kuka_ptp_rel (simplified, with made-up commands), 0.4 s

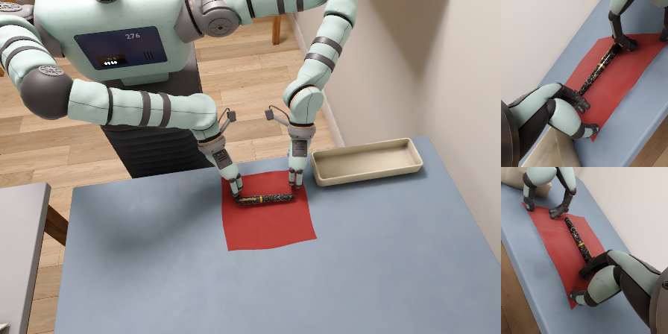R joints 120 2 -100 85 -138 72 -98, 433 212 12, 0 0 -100, 93 36 0, 31, tips 13 18 104, 18 61 105, 4 61 105. L joints 0 104 -9 127 67 -39 58, 437 371 12, -1 0 -100, -98 18 1, 30, tips 12 -18 104, 18 -60 105, 3 -61 105. Torso joints 157. Base. Camera 875 204 766, -54 7 -84, 16 99 -2

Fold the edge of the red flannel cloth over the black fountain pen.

R: PTP_REL {A1 -0.14, A2 0.18, A3 -0.04, A4 -0.50, A5 0.27, A6 -0.38, A7 -0.53}
R: GRIP(20.4)
R: SET_thumb({thumb_x 0.1, thumb_y 4.3, thumb_z -0.5})
R: SET_index({index_x 0.0, index_y -5.2, index_z -0.2})
R: SET_middle({middle_x 0.0, middle_y -5.6, middle_z -0.3})
L: PTP_REL {A1 2.42, A2 -1.52, A3 -1.32, A4 -0.50, A5 1.30, A6 -1.70, A7 -1.19}
L: GRIP(15.5)
L: SET_thumb({thumb_x -0.2, thumb_y -7.0, thumb_z 0.4})
L: SET_index({index_x 0.2, index_y 7.6, index_z -0.4})
L: SET_middle({middle_x 0.0, middle_y 7.1, middle_z -0.5})
